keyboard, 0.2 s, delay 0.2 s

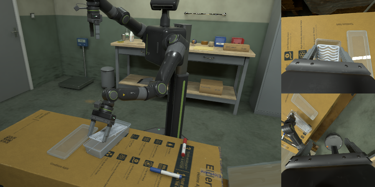R -259 146 1193, 0 100 0, -44 0 90, 110. L -192 560 800, -26 83 -49, -88 0 47, 77. Camera 1388, 1 39 92, 100 -2 0

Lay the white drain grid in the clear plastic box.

L> f5 k1 x10
